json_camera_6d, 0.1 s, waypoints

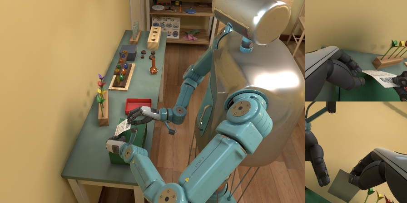R -99 94 1062, -85 48 23, -52 -68 -51, 0, tips 15 40 123, 21 50 125, 4 52 125. L -148 166 1051, 9 -16 98, 98 -14 -12, 13, tips 15 -33 125, 21 -61 126, 4 -61 125. Base. Camera 962, 0 -74 -67
{"right": {"position": [-0.099, 0.094, 1.062], "rotation": [0.088, 0.557, -0.825, -0.523, -0.680, -0.515], "gripper": 0.000, "thumb": [0.015, 0.040, 0.123], "index": [0.021, 0.050, 0.125], "middle": [0.004, 0.052, 0.125]}, "left": {"position": [-0.148, 0.166, 1.051], "rotation": [-0.154, -0.978, -0.140, 0.984, -0.138, -0.115], "gripper": 0.013, "thumb": [0.015, -0.033, 0.125], "index": [0.021, -0.061, 0.126], "middle": [0.004, -0.061, 0.125]}, "base": [0.000, 0.000, 0.000]}

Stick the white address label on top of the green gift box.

{"right": {"position": [-0.079, 0.123, 1.088], "rotation": [0.080, 0.558, -0.826, -0.524, -0.682, -0.511], "gripper": 0.000, "thumb": [0.017, 0.052, 0.119], "index": [0.020, 0.041, 0.121], "middle": [0.004, 0.048, 0.123]}, "left": {"position": [-0.149, 0.166, 1.051], "rotation": [-0.153, -0.978, -0.141, 0.984, -0.138, -0.115], "gripper": 0.013, "thumb": [0.015, -0.032, 0.124], "index": [0.021, -0.059, 0.125], "middle": [0.004, -0.061, 0.125]}, "base": [0.000, 0.000, 0.000]}
